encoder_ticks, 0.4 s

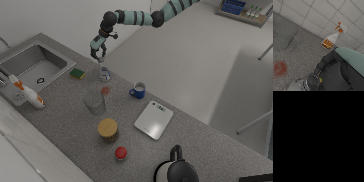R joints 42 50 59 -39 -70 19, 604 -399 1120, 0 -1 -100, 94 -33 0, 25, tips 15 27 124, 22 67 125, 5 67 125, -11 40 66, -27 38 59. Torso joints 427. Base. Camera 1064 196 1758, -48 -32 -82, -57 82 1
2523,2621,2717,1600,1255,2266,25,15,27,124,22,67,125,5,67,125,-11,40,66,-27,38,59,427,0,0,2048

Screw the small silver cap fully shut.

2528,2622,2703,1584,1271,2266,24,16,26,124,22,67,125,5,67,125,-12,40,65,-27,38,60,427,0,0,2048
